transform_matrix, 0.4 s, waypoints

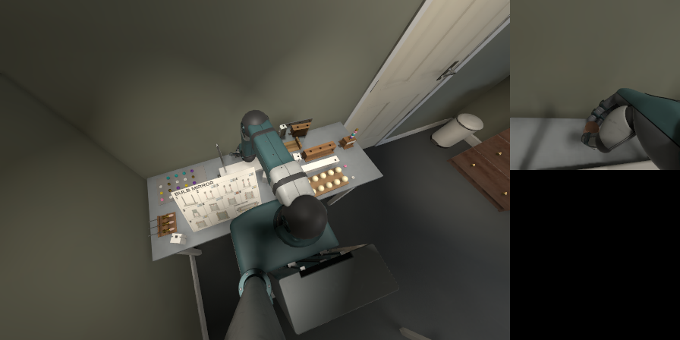R 647 73 54, 19 39 -90, 90 -44 0, 20, tips 15 28 124, 21 63 126, 4 65 125. Base. Head -18 62. Camera 1 153 1028, 45 -14 -88, -31 -95 0
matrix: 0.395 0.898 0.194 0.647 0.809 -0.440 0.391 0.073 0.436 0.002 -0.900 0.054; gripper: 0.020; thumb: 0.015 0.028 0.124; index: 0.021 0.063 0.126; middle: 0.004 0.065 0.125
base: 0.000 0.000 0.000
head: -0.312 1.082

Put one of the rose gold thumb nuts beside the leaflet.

matrix: 0.396 0.898 0.193 0.647 0.809 -0.440 0.390 0.073 0.435 0.001 -0.900 0.061; gripper: 0.005; thumb: 0.016 0.041 0.121; index: 0.021 0.053 0.122; middle: 0.004 0.060 0.123
